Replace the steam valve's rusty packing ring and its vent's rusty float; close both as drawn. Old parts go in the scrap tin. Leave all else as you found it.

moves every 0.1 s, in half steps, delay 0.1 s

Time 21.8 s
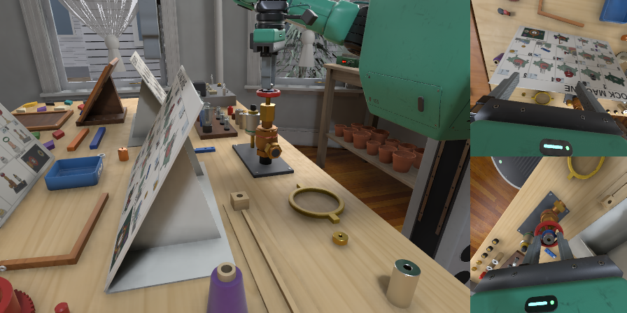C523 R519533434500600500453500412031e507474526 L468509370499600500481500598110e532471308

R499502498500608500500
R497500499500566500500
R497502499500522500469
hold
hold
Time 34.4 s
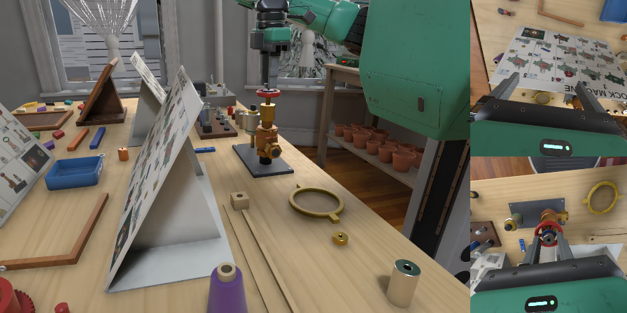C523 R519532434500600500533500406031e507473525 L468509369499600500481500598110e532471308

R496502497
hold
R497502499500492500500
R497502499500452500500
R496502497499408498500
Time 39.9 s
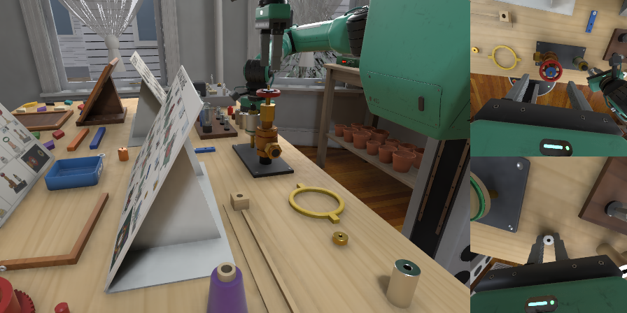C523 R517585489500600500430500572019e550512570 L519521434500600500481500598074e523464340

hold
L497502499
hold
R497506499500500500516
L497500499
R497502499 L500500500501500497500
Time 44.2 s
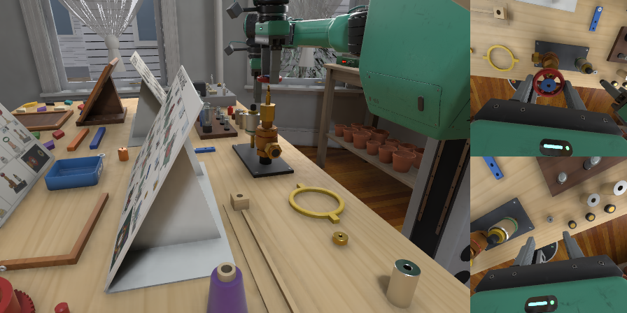C523 R517551488500600500512500599054e551506571 L520529433501600500481500598059e521468340

R500448464502610499500 L507492447500500500500
R499452458500610500500 L509492439
R499456454500612500500e469476480 L510492436
R499460449500612500500e463470476 L511492434
R498466445500612500500e459468472 L511492434e535472446
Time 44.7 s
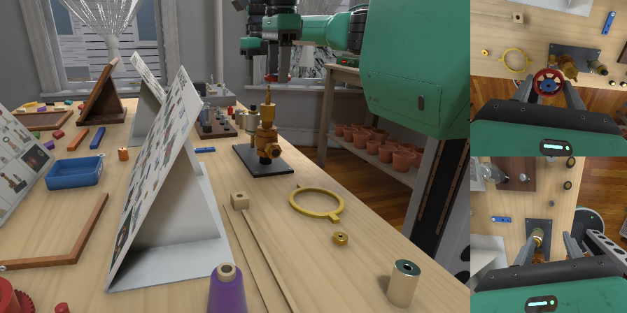C523 R517537477500600500593500537054e538502564 L523526418500600500481500598059e525467325

R499472442500612500500e457466464 L509492435
R500474439500610500500e456464462 L509494435
R499478437500610500500e457462459 L509494435
R500482435500612500500e457460455 L509494435
R500486435500612500500e460454449 L509494435
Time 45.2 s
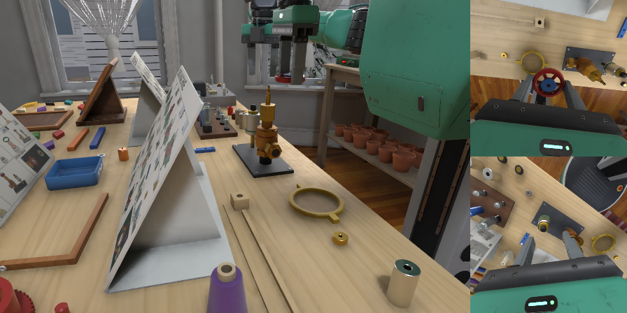C523 R518529461500600500577500436054e522495552 L526524399500600500481500598059e534467308

R500490435500612500500e464450447 L511494434
R501492432500612500500e465448446 L509494435
R499494433500610500500e470448446 L508496437
R500496435500610500500e474448446 L508496442
R500498439500612500500e481446449 L507496452
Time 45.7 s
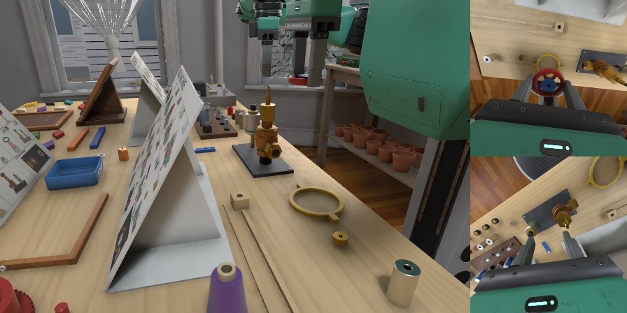C523 R519527443500600500481500402054e510485536 L529522382500600500481500598059e545469291

R499500451500604500500 L505498461
R499502471500564500500 L501500479
R497502490500522500500
hold
L496502502
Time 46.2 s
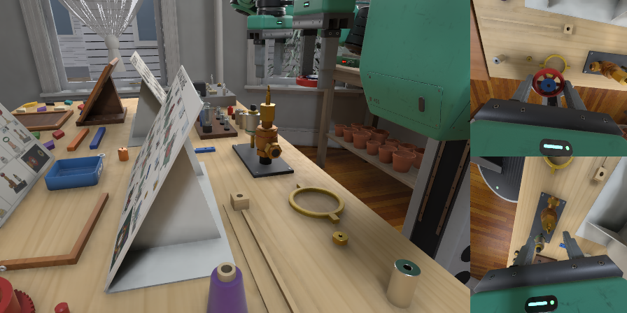C523 R519526434500600501428500431054e505478526 L530521375501600500481500598059e552471285

R497506499
R498530496498498501500
R500558496
R499578498
R497582499
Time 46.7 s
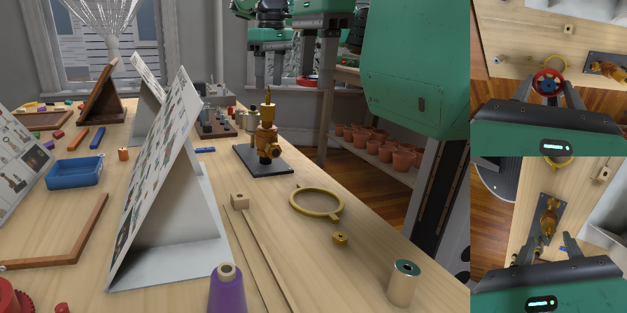C523 R519535434500600500429499430054e504482526 L530521375501600500481500598059e552471284

R497566499
R498544496
R498526496
R497516499
R497510499
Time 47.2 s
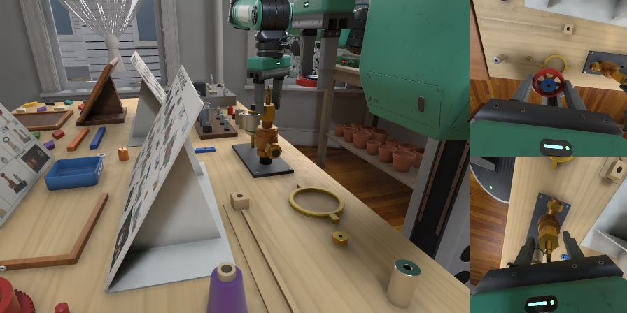C523 R519548434500600500429499430054e502490525 L530521375501600500481500598059e552471284

hold
R497504499
R497504499500500500460
R497502499500500500460
R498502496500500500460
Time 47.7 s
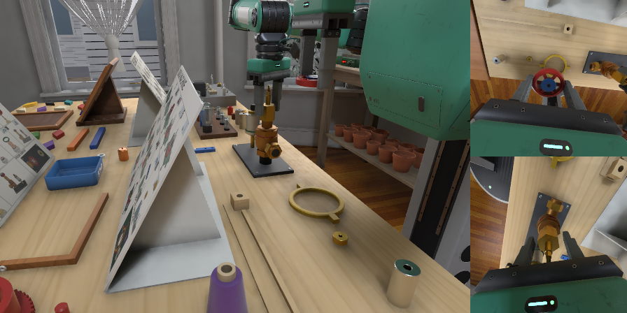C523 R519549434499600500429499430044e502490525 L530521375501600500481500598059e552471285

R498502496499500498465
hold
hold
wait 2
R499502498500450500500e503486501
R499502498500402500500
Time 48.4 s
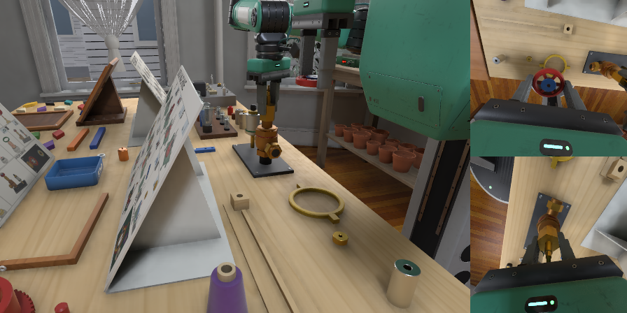C523 R519549434500600499432499426035e502491525 L530521375501600500481500598059e552471285

R499502498500386500500e502494499
R499502498500386500500
R499502498500386500500
R499502498500386500500e501494502
R497502499500386500500
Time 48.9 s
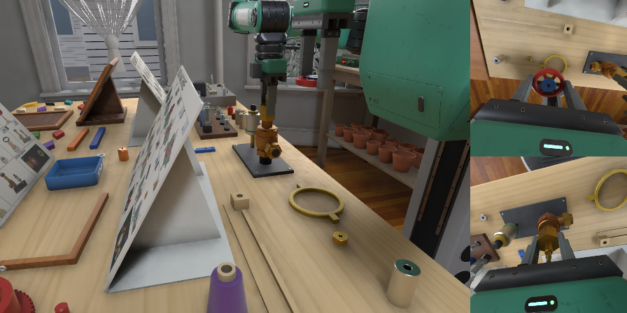C523 R519549434500600500533500406035e502493525 L530521375501600500481500598059e552471284

R497502499500386500500
R497502499500386500500e501494502
R497502499500386500500
R497502499500386500500
R497502499500386500500e501494502
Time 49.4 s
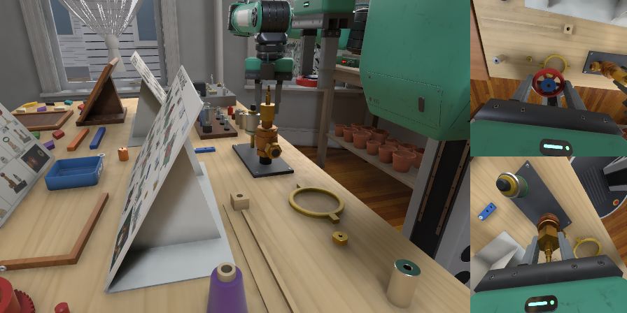C523 R519549434500600500599500486035e502495525 L530521375501600500481500598059e552471284

R497502499500386500500
R497502499500386500500
R497502499499386498500e501496502
R497502499499386498500
R497502499500388500500
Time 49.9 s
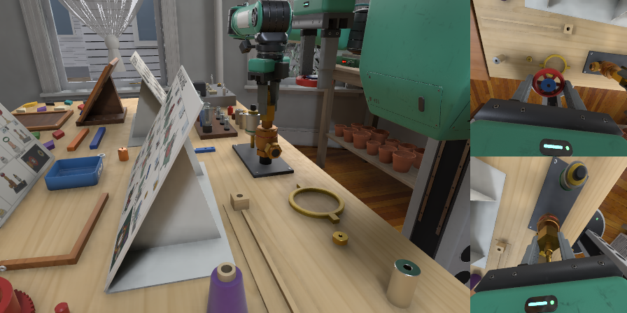C523 R519549434499600500557500582035e502498525 L530521375500600500481500598059e552471285

R497502499499388498500e502492499
R497502499499386498500
R497502499500386500500
R497502499500386500500e500494500
R497502499500386500500
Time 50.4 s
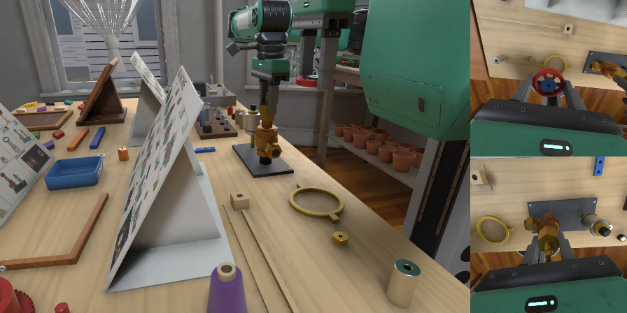C523 R519549434500600500454500589035e502501525 L530521375501600500481500598059e552471285

R497502499500386500500
R496502497500394500500e499494498
R496502497500434500500
hold
hold
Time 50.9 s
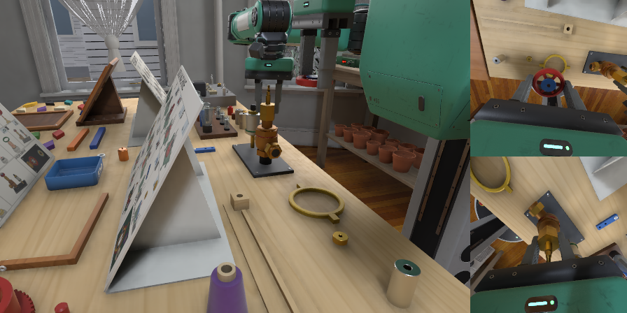C523 R519549434500600500403500525035e501502525 L530521375501600500481500598059e552471284

R497502499500500500500
R497502499500500500514
hold
hold
hold
R498502496500508500500
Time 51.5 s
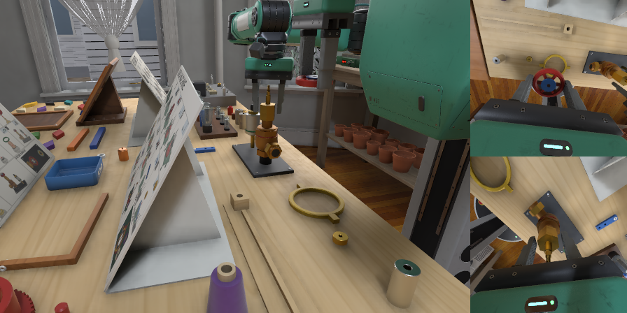C523 R519549434499600500403500525049e501502525 L530521375501600500481500598059e552471284

R498502496500548500500
R497502499499590498500e503478501
R497502499499610498500
R497502499500614500500
R497504499500614500500e502476499
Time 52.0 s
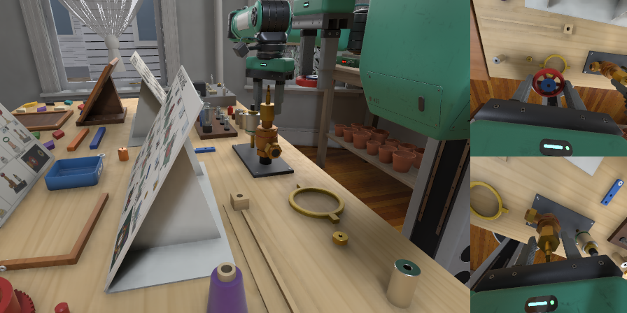C523 R519549434500600499433500574049e502501525 L530521375501600500481500598059e552471284

R496502497500612500500
R499502498499612498500
R499502498499614498500
R497502499500614500500e502476499
R496502497500612500500
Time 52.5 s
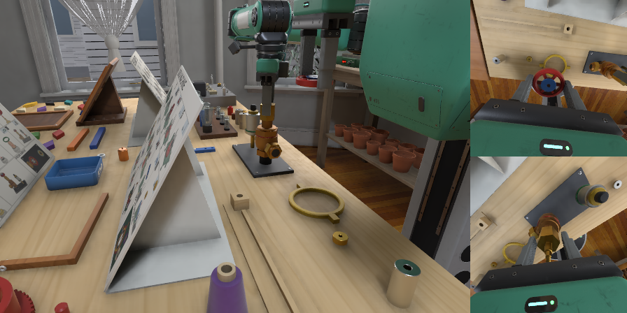C523 R519549434500600499535501594049e502499525 L530521375501600500481500598059e552471285

R497502499500612500500
R497502499499614498500e504474500
R497502499499614498500
R497502499500614500500
R499502498500614500500
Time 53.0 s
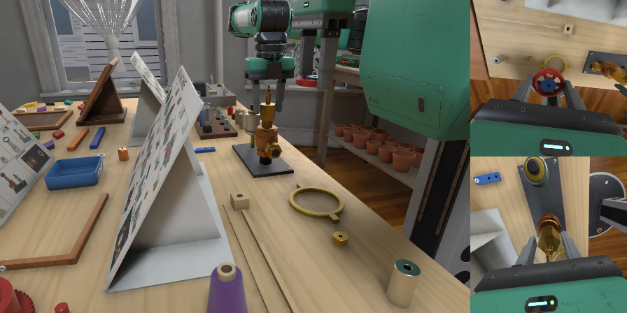C523 R519549434500600499599500513049e502496526 L530521375501600500481500598059e552471285

R498502496500612500500e502474499
R496502497502612499500
R496502497500614500500
R497504499500614500500e504474500
R497502499500612500500
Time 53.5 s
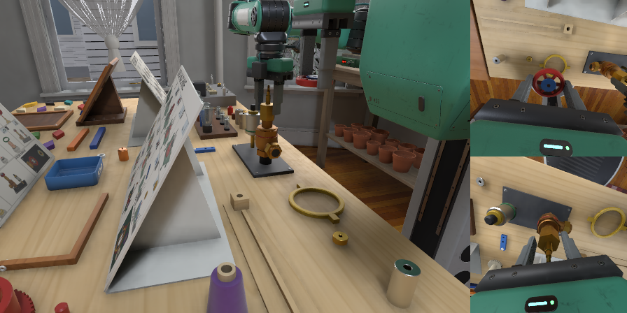C523 R519549434500600499557500418049e502494525 L530521375501600500481500598059e552471284

R497502499500612500500
R499502498500614500500e504472500
R499502498500614500500
R497502499501604497500
R497502499499564498500
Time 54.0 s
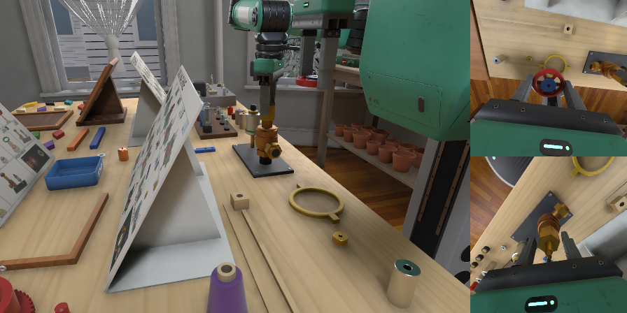C523 R519549434499600499453499412049e503490525 L530521375501600500481500598059e552471285

R496502497500522500460
R496502497500504500460
R497502499500500500464
hold
R497502499500490500500
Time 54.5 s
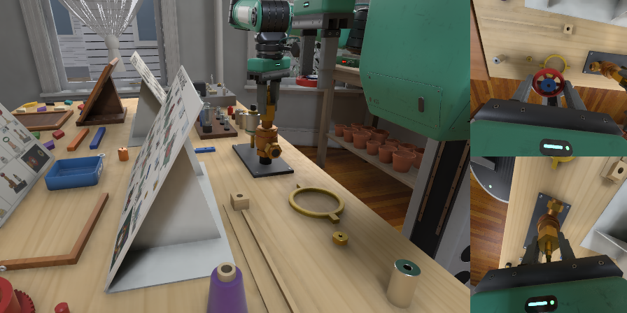C523 R519549434500600499430499429035e503490525 L530521375501600500481500598059e552471285

R497502499500450500500e503486501
R497502499500408500500
R497502499500390500500
R497502499500388500500e502492504
R497502499500388500500
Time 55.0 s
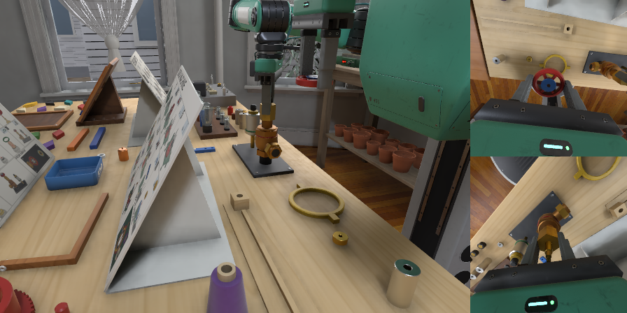C523 R519549434500600500481499402035e502492525 L530521375501600500481500598059e552471285

R497502499500388500500
R497502499500386500500
R497502499500386500500e501494502
R497502499500386500500
R497502499500386500500
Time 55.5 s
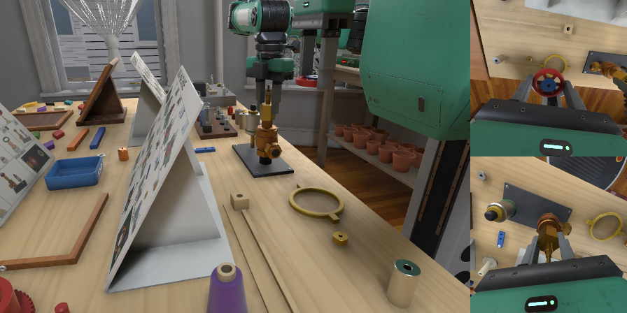C523 R519549434500600500578500438035e502494525 L530521375501600500481500598059e552471284

R497502499500388500500e501494502
R497502499500388500500
R497502499500386500500
R497502499500386500500e501492502
R497502499499386498500
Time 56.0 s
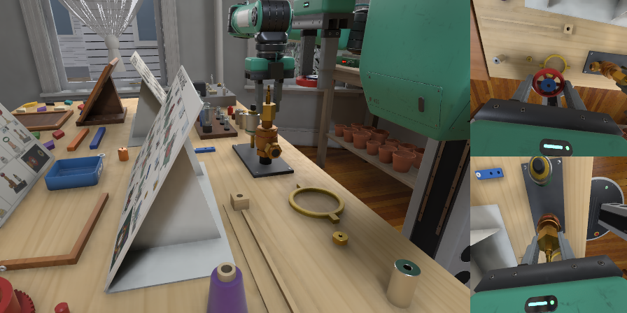C523 R519548434500600500591500540035e502497525 L530521375501600500481500598059e552471284

R497502499499386498500
R497502499500386500500e500496500
R497502499500388500500
R497502499499388498500
R497502499499386498500e502490499
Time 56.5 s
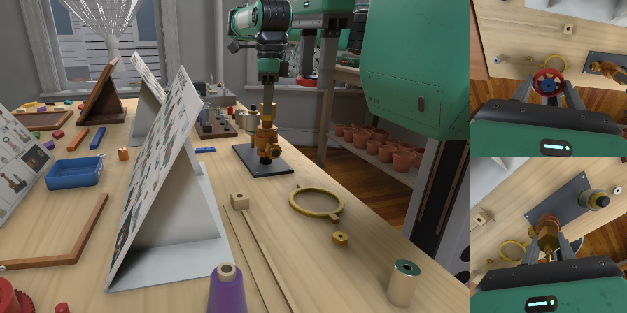C523 R519548434499600500506500600035e502500525 L530521375501600500481500598059e552471285

R497502499500386500500
R497502499500386500500
R497502499500386500500
R497502499500396500500e500494500
R497502499500436500500
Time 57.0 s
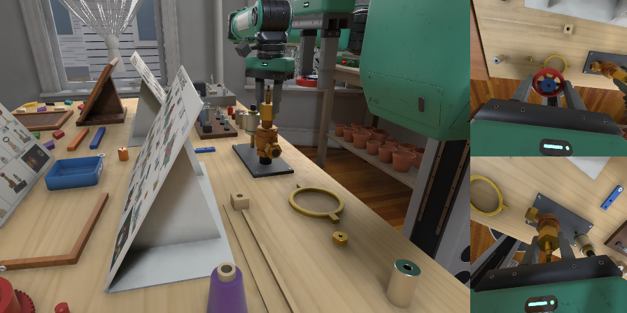C523 R519548434499600499414500551035e501502525 L530521375501600500481500598059e552471285

R497502499500478500500
hold
hold
R497502499500500500514
hold
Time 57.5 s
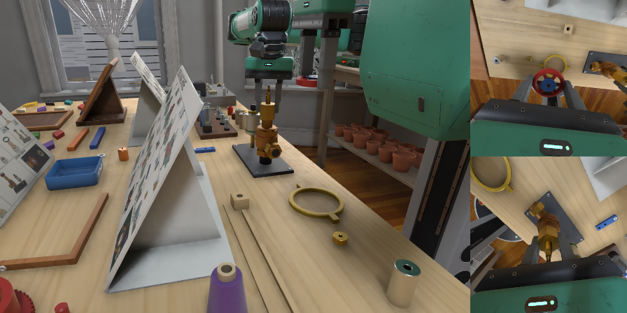C523 R519548434499600499403500525035e501502525 L530521375501600500481500598059e552471285

hold
hold
R496502497500526500500
R496502497500572500500
R499502498499602498500e502478499
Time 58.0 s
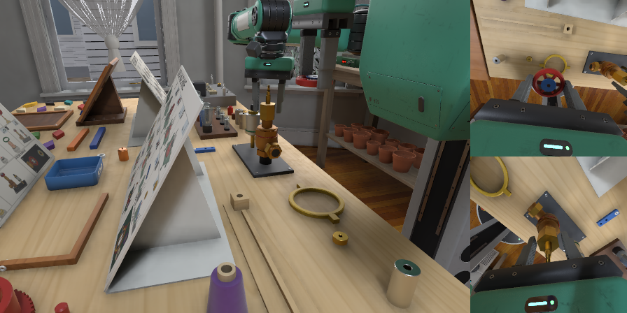C523 R519548434499600499408499540049e501502525 L530521375501600500481500598059e552471285

R499502498499612498500
R497502499500614500500
R497504499500614500500e502476499
R496502497499614498500
R498502496499612498500
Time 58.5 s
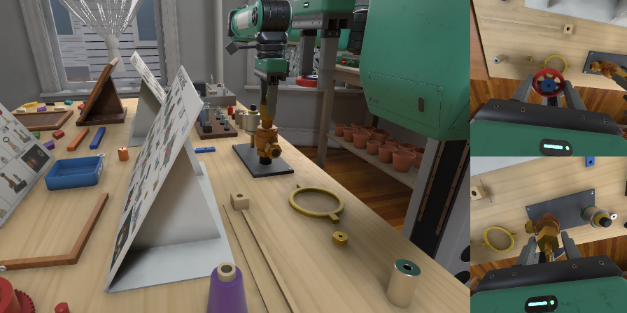C523 R519549434499600500492500600049e502500525 L530521375501600500481500598059e552471285

R497502499500612500500e502476499
R497502499500614500500
R497502499500614500500
R497502499499612498500e504474500
R499502498499612498500
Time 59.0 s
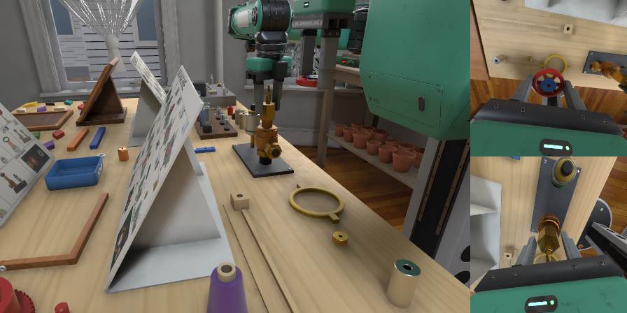C523 R519548434500600500585501553049e502498525 L530521375501600500481500598059e552471284

R499502498500614500500
R497502499500614500500
R496502497500612500500e503472501
R496502497502612499500
R496502497500614500500
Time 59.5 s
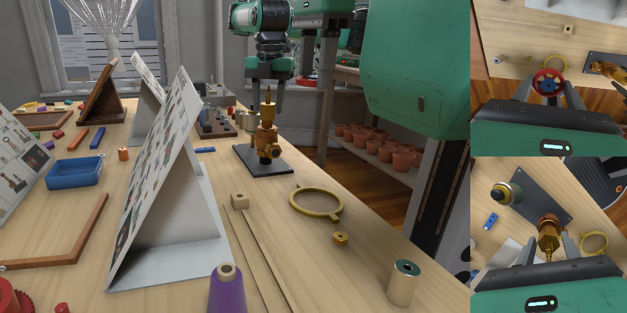C523 R519548434500600499587500450049e502495526 L530521375501600500481500598059e552471285

R497504499500614500500e505474504
R497502499500612500500
R499500498500612500500
R499502498500614500500
R497504499499614498500e506474499
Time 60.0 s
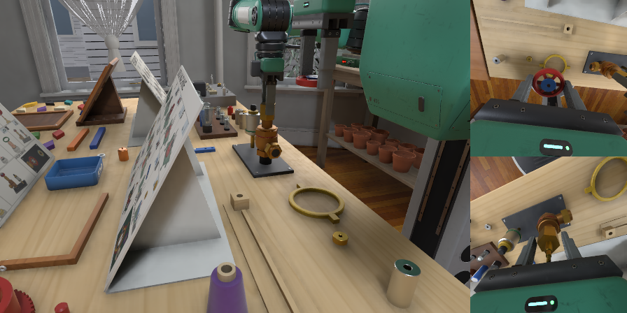C523 R519548434499600499495499400049e502492525 L530521375501600500481500598059e552471285

R497502499499612498500
R497500499502586499500
R496502497502542499500
R496504497500510500460
R497502499500500500460
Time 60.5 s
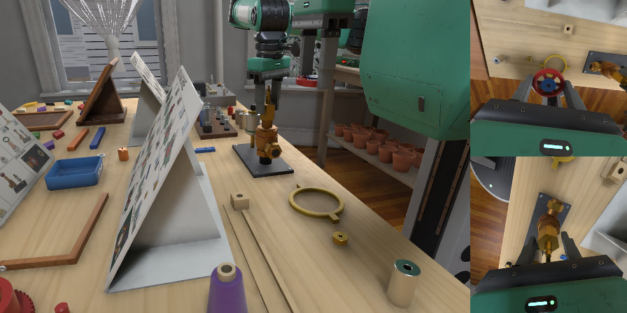C523 R519548434500600500430500429049e503489525 L530521375501600500481500598059e552471285

R497502499500500500460
R497502499500500500490
R497502499500474500490
R497502499500426500490e503490501
R497502499500396500500
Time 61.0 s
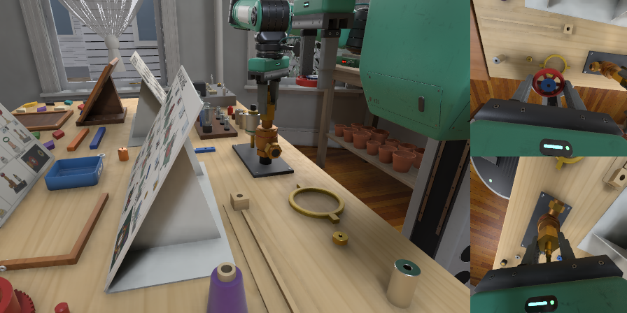C523 R519548434500600500442500418035e503490525 L530521375501600500481500598059e552471285

R497502499500388500500
R497502499500388500500e502492504
R497502499500388500500
R497502499500386500500
R497502499499386498500
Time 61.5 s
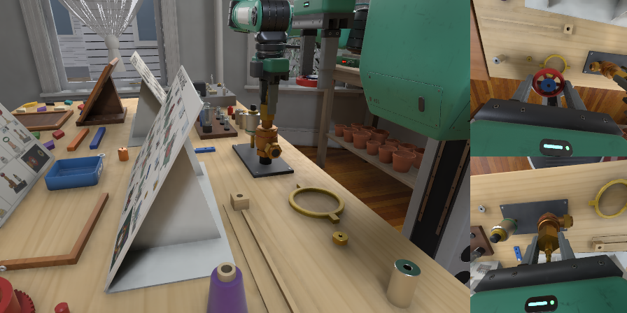C523 R519548434499600500544500410035e502492525 L530521375501600500481500598059e552471284

R497502499499386498500e502496504
R497502499500386500500
R497502499500388500500
R497502499499388498500e502496504
R497502499500386500500
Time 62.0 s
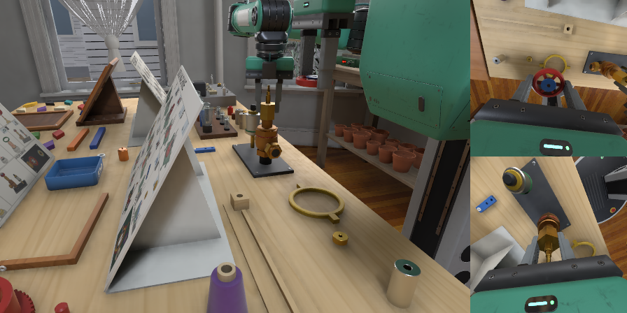C523 R519548434499600500600501498035e502496525 L530521375501600500481500598059e552471284

R497502499500386500500
R497502499499386498500e502492504
R497502499500386500500
R497502499500386500500
R497502499500388500500
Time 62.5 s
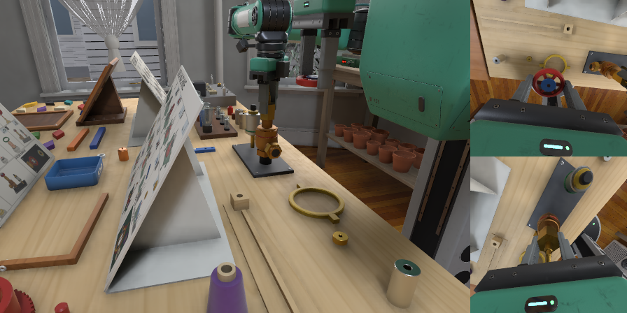C523 R519548434500600499548501588035e502498525 L530521375501600500481500598059e552471285

R497502499500386500500e501490502
R497502499500386500500
R497502499500388500500
R497502499500386500500
R496502497500386500500e499490498
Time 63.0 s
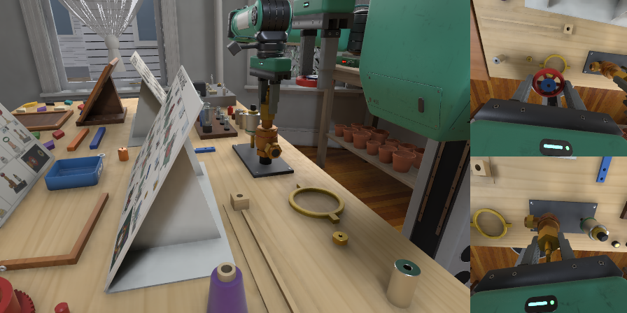C523 R519548434500600499444500583035e502501525 L530521375501600500481500598059e552471285

R496502497500386500500
R496502497500412500500
R497502499500460500500
hold
hold
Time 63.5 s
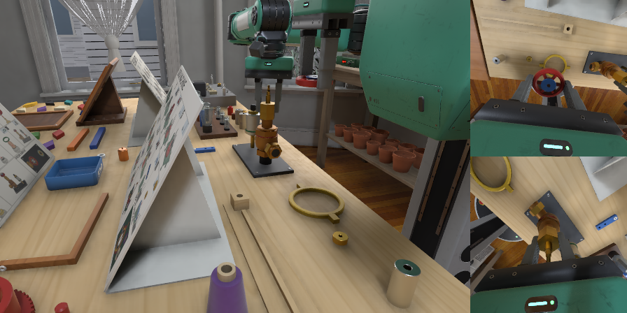C523 R519548434500600500403500525035e501502525 L530521375501600500481500598059e552471285

R496502497500500500500
R496502497500500500514
hold
hold
hold
R497502499500526500500
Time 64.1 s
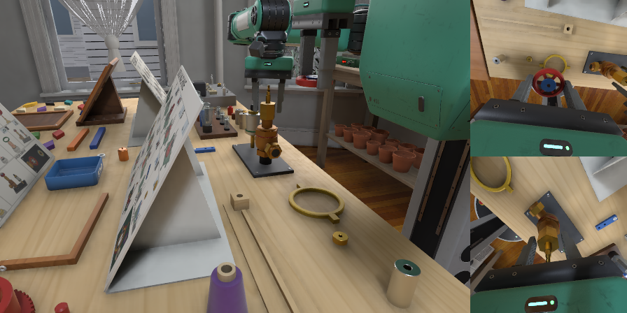C523 R519548434500600500403500525049e501502525 L530521375501600500481500598059e552471285

R497502499500572500500
R497502499500602500500e501478502
R499502498500612500500
R499502498500614500500e501474502
R497502499499614498500
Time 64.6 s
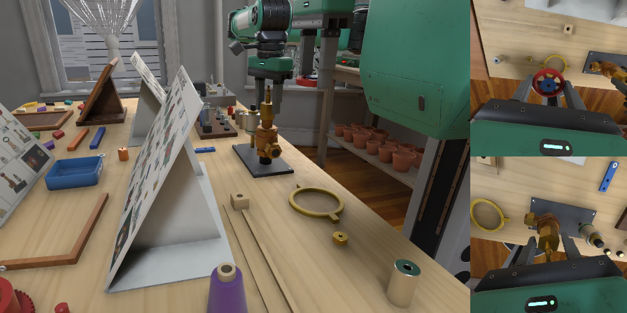C523 R519548434499600500450500587049e501501525 L530521375501600500481500598059e551471284

R497502499499614498500
R497502499500612500500e502476499
R496502497500612500500
R498502496500614500500
R499502498500614500500e502476499
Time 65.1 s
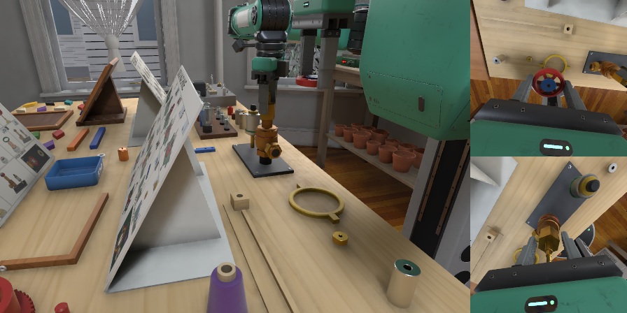C523 R519548434500600500554501584049e502498525 L530521375501600500481500598059e552471285

R497502499500614500500
R497502499499612498500
R497502499500612500500e504472503
R497502499500614500500
R498502496500614500500
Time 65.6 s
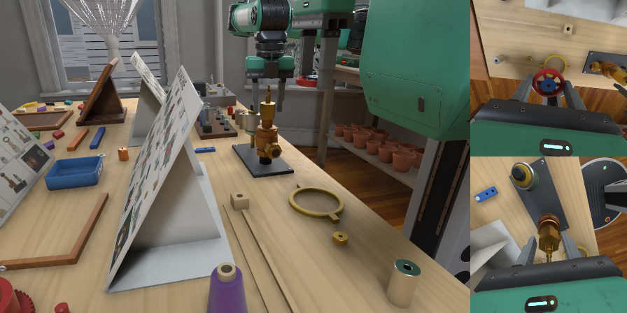C523 R519548434500600500600500491049e502495525 L530521375501600500481500598059e552471285

R496502497500612500500
R497502499500612500500e504470500
R497502499500614500500
R499502498500614500500
R499502498500612500500
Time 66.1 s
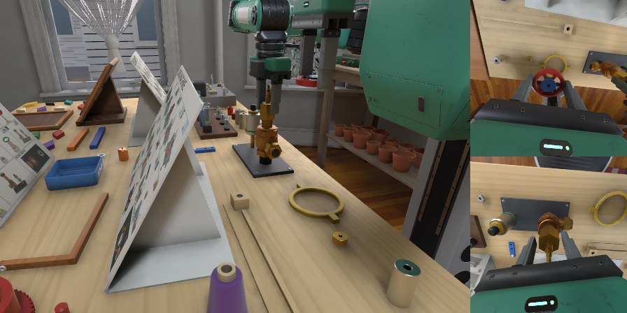C523 R519548434500600500538500407049e502492526 L530521375501600500481500598059e552471285

R497502499500612500500e504472500
R496502497500614500500
R498502496499614498500
R497502499499588498500e506478504
R497502499502540499500
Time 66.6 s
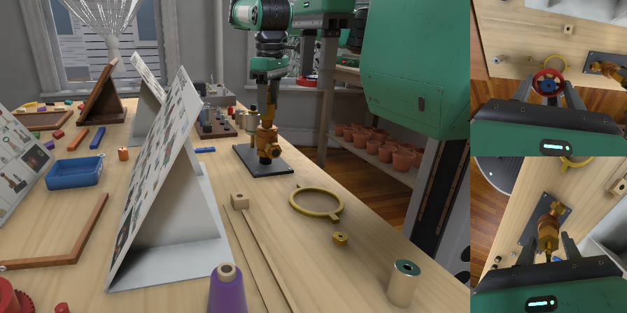C523 R519548434500600499437499422049e503490525 L530521375501600500481500598059e552471284

R497502499502510499460
R497502499500500500460
R497504499500498500460
hold
R497504499500474500500
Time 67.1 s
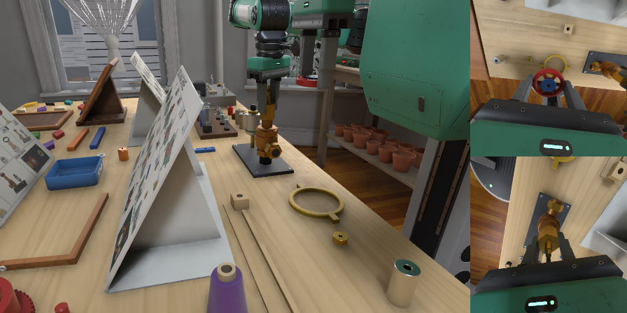C523 R519548434500600500430500428035e503489525 L530521375501600500481500598059e552471284

R497504499500428500500
R497504499500396500500e502494504
R497502499500386500500
R497504499499386498500
R497504499499386498500e502498504
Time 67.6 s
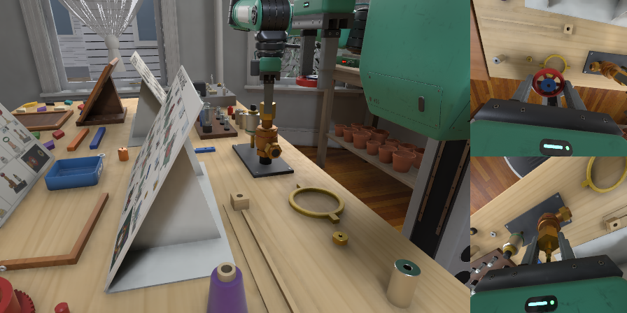C523 R519548434500600500503500400035e502491525 L530521375501600500481500598059e552471284

R497504499500386500500
R497504499500388500500
R497504499499388498500e502498499
R497504499499386498500
R497504499499386498500
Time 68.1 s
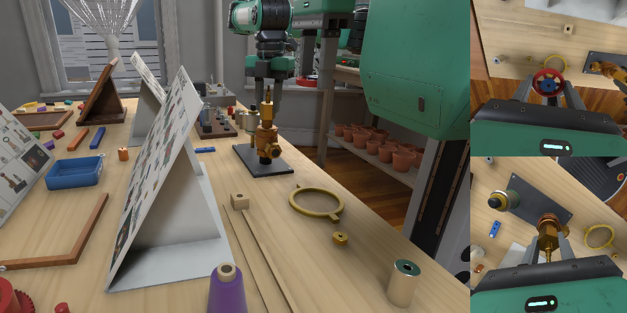C523 R519548434500600500590500456035e502494525 L530521375501600500481500598059e552471285

R497504499499386498500e502494504
R497504499499386498500
R497504499499388498500
R497504499499388498500
R497504499500386500500e501492502
